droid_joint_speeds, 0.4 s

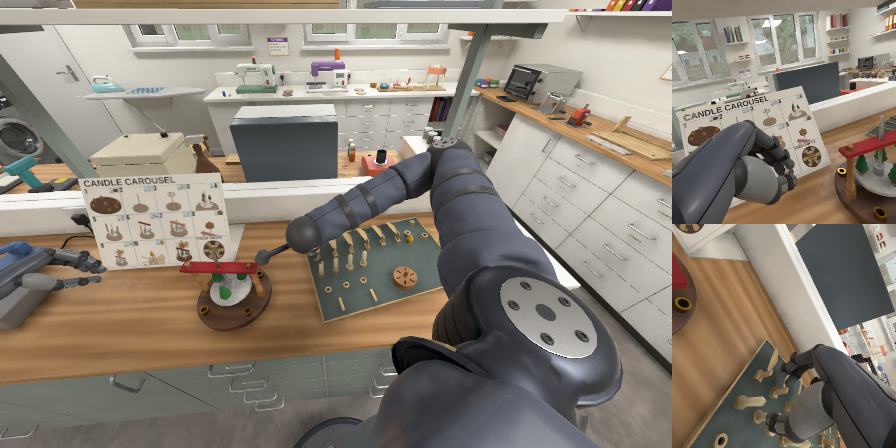R joints 92 55 -113 126 42 -91 93, 467 -290 129, -10 -27 -96, 93 -36 0, 39, tips 15 20 124, 24 74 125, 6 74 125, -10 41 66, -22 40 59. L joints 65 33 -53 52 122 -61 -41, 684 152 212, -9 -62 -78, -69 60 -40, 5, tips 15 -37 125, 21 -57 126, 4 -57 126, -12 -57 122, -28 -60 109. Torso joints 779. Base. Head -41 43. Camera 112 -55 636, 55 -48 -68, -66 -75 0

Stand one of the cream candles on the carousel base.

[-0.09, 0.03, -0.06, -0.02, -0.12, 0.07, -0.04, 0.59, 0.000, 0.000, 0.000, 0.000, 0.000, 0.000, 0.000, 0.000, 0.000, 0.000, 0.000, 0.000, 0.000, 0.000, 0.000, 0.00, 0.01, 0.00, 0.02, 0.00, 0.01, 0.01, 0.95, 0.000, 0.000, 0.000, 0.000, 0.000, 0.000, 0.000, 0.000, 0.000, 0.000, 0.000, 0.000, 0.000, 0.000, 0.000, 0.000, 0.000, 0.000, 0.000, 0.00, 0.00]
